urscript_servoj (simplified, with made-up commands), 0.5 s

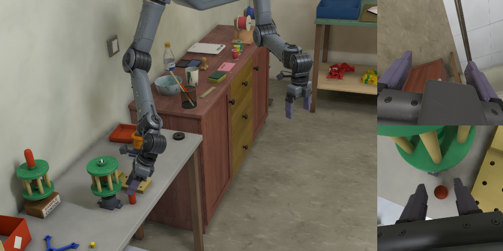R joints -7 28 6 61 1 -70 -68, 258 -629 74, -27 -46 -85, -86 50 0, 47. L joints 10 -5 -23 84 -2 -95 26, 459 61 215, 0 0 -100, 0 -100 0, 94. Torso joints 665. Base. Camera 1514 -1219 1092, -71 50 -49, 60 79 -7
right: servoj([-0.1160, 0.4927, 0.1014, 1.0596, 0.0223, -1.2267, -1.1786])
right: rq_move(128)
left: servoj([0.1771, -0.0800, -0.3990, 1.4705, -0.0432, -1.6646, 0.4495])
left: rq_move(0)
set_torso([0.665])
set_base([0.000, 0.000, 0.0000])

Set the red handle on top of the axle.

right: servoj([-0.0570, 0.4869, 0.0543, 0.9308, 0.0331, -1.1485, -1.1665])
set_base([0.000, 0.000, 0.0003])
